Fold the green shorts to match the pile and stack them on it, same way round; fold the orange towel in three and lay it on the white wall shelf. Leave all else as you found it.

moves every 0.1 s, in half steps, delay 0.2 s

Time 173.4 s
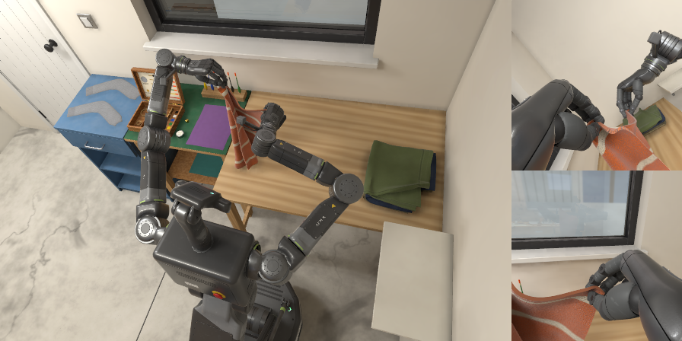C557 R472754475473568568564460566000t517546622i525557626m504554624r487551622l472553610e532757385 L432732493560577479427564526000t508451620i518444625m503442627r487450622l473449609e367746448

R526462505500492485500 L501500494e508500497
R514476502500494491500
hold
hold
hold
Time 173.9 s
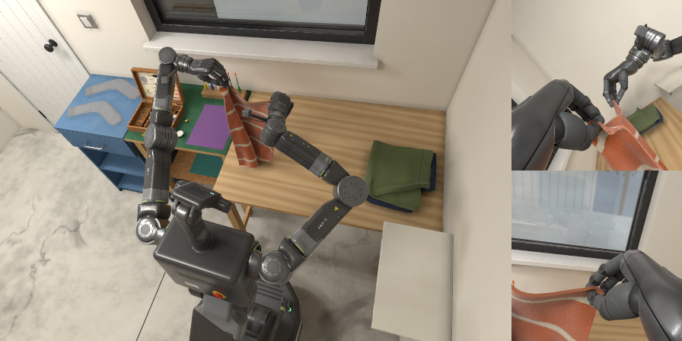C557 R479746477477572565553453571000t517547622i525557626m504554624r487551622l472553610e534752381 L432732493559578478427563527000t508451620i518444625m503442627r487450622l473449609e375742446

hold
hold
hold
R498498499
hold
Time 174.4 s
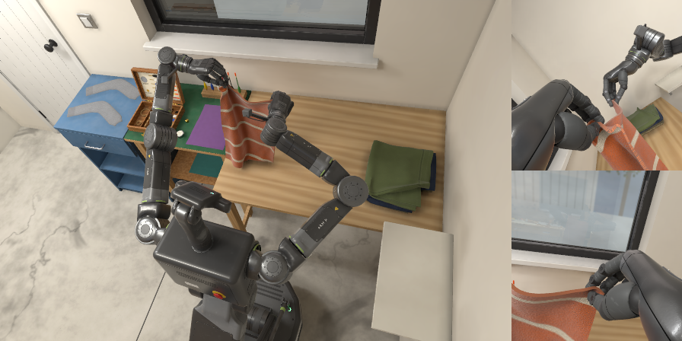C557 R479746477477572565553453571000t517547622i525557626m504554624r487551622l472553610e534752381 L432732493559578478427563527000t508451620i518444625m503442627r487450622l473449609e375742446

hold
hold
hold
hold
hold
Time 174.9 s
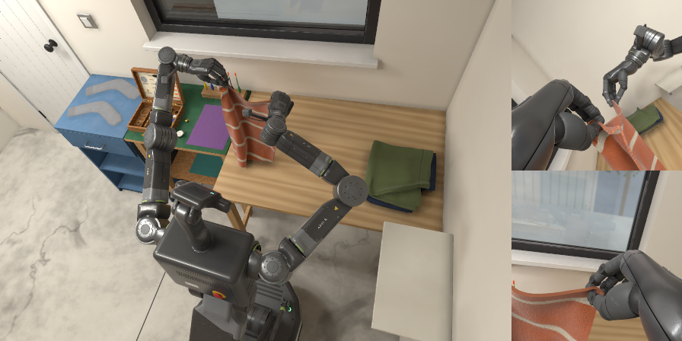C557 R478746477477572565553453571000t517547622i525557626m504554624r487551622l472553610e533752381 L432732493559578478427563527000t508451620i518444625m503442627r487450622l473449609e375742446

hold
hold
hold
hold
hold
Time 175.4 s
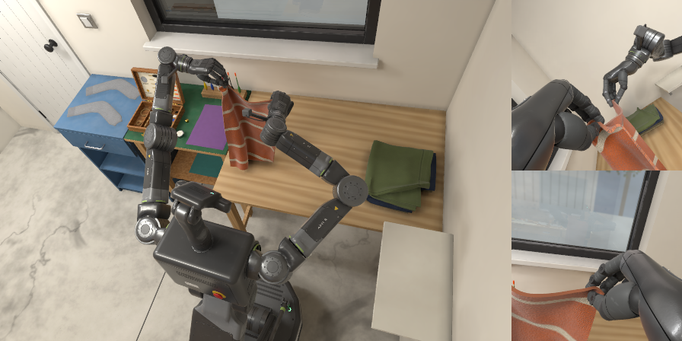C557 R478746477477572565553453571000t517547622i525557626m504554624r487551622l472553610e533752381 L432732493559578478427563527000t508451620i518444625m503442627r487450622l473449609e375742446

hold
R499498497
hold
hold
hold
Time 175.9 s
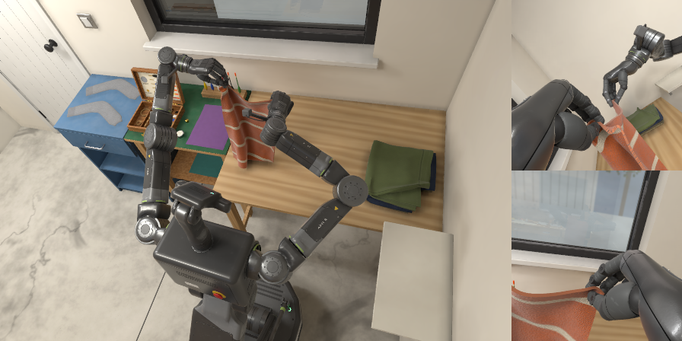C557 R478746477477572565553453571000t517547622i525557626m504554624r487551622l472553610e533752381 L432732493559578478427563527000t508451620i518444625m503442627r487450622l473449609e375742446

hold
hold
hold
hold
hold
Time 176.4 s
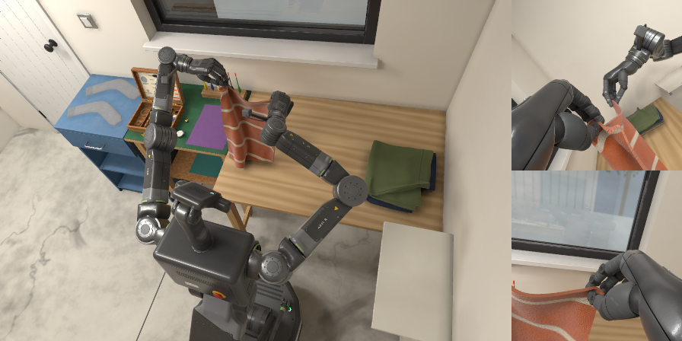C557 R478746477477572565553453571000t517547622i525557626m504554624r487551622l472553610e533752381 L432732493559578478427563527000t508451620i518444625m503442627r487450622l473449609e375742446

hold
hold
hold
hold
hold
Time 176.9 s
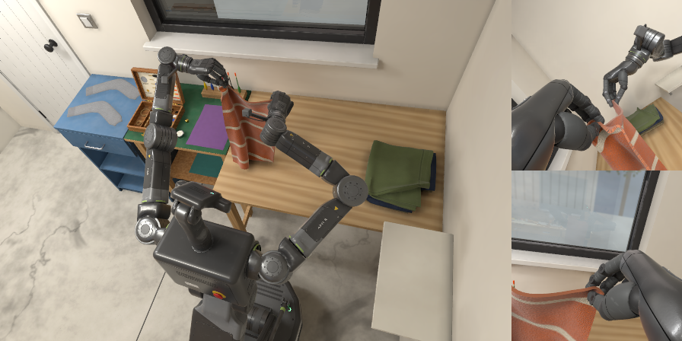C557 R478746477477572565553453571000t517547622i525557626m504554624r487551622l472553610e533752381 L432732493559578478427563527000t508451620i518444625m503442627r487450622l473449609e375742446

hold
hold
hold
hold
hold
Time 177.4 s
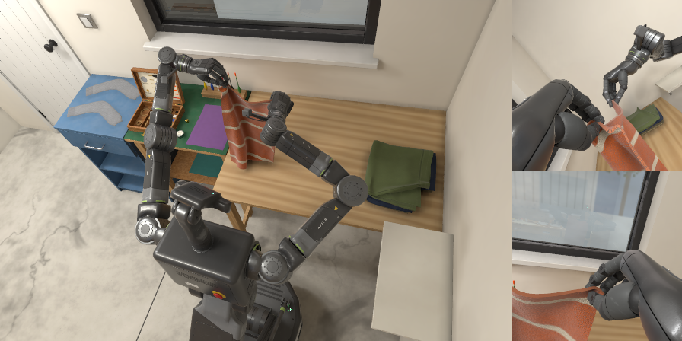C557 R478746477477572565553453571000t517547622i525557626m504554624r487551622l472553610e533752381 L432732493559578478427563527000t508451620i518444625m503442627r487450622l473449609e375742446

hold
hold
hold
hold
hold
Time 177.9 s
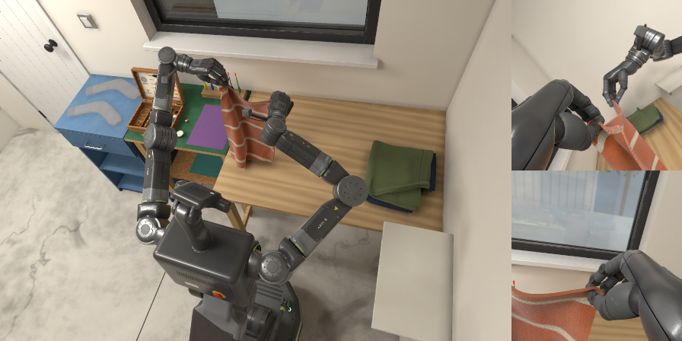C557 R478746477477572565553453571000t517547622i525557626m504554624r487551622l472553610e533752381 L432732493559578478427563527000t508451620i518444625m503442627r487450622l473449609e375742446

hold
hold
hold
hold
hold
